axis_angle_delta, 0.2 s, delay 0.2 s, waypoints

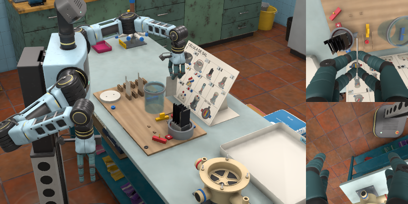R 132 -490 319, 0 0 -100, 0 100 0, 112, tips 19 -66 131, 19 66 131, -19 66 131, -19 -66 131. L 534 145 302, -2 1 -100, -25 97 2, 0, tips 19 6 130, 19 -5 131, -19 -5 130, -19 5 130. Base. Camera 248 -1570 1248, 8 84 -53, 100 -10 0

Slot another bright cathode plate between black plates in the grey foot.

right position: 0.0 -0.1 0.0; rotation: 0.98 -0.19 0.02 0.1; thumb: 0.0 0.0 0.0; index: 0.0 0.0 0.0; middle: 0.0 0.0 0.0; ring: 0.0 0.0 0.0
left position: 4.3 -7.1 0.3; rotation: -0.02 -0.03 1.00 16.7; gripper: 0.1; thumb: 0.0 -2.0 -1.2; index: 0.0 3.1 -2.2; middle: 0.0 3.0 -2.2; ring: 0.0 -3.0 -2.2
base: 0.0 0.0 0.0
